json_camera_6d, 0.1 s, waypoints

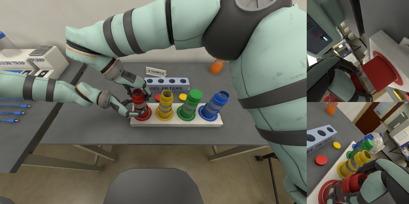R -55 -23 378, 0 58 81, 99 13 -9, 41, tips 14 13 105, 19 66 105, 3 67 105. L -53 14 418, 83 -21 51, -49 -71 51, 41, tips 12 -9 105, 18 -63 105, 4 -63 106. Base. Head 0 43. Camera 440, 0 -59 -81
{"right": {"position": [-0.055, -0.023, 0.378], "rotation": [0.159, -0.803, 0.574, 0.987, 0.130, -0.091], "gripper": 0.041, "thumb": [0.014, 0.013, 0.105], "index": [0.019, 0.066, 0.105], "middle": [0.003, 0.067, 0.105]}, "left": {"position": [-0.053, 0.014, 0.418], "rotation": [-0.256, 0.677, 0.690, -0.493, -0.705, 0.509], "gripper": 0.041, "thumb": [0.012, -0.009, 0.105], "index": [0.018, -0.063, 0.105], "middle": [0.004, -0.063, 0.106]}, "base": [0.000, 0.000, 0.000], "head": [0.000, 0.751]}

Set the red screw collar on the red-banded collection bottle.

{"right": {"position": [-0.055, -0.020, 0.381], "rotation": [0.590, -0.652, 0.476, 0.808, 0.476, -0.348], "gripper": 0.027, "thumb": [0.016, 0.041, 0.097], "index": [0.017, 0.047, 0.101], "middle": [0.003, 0.056, 0.103]}, "left": {"position": [-0.052, 0.013, 0.419], "rotation": [-0.256, 0.678, 0.689, -0.494, -0.704, 0.510], "gripper": 0.026, "thumb": [0.015, -0.043, 0.096], "index": [0.017, -0.042, 0.099], "middle": [0.003, -0.050, 0.102]}, "base": [0.000, 0.000, 0.000], "head": [0.005, 0.749]}
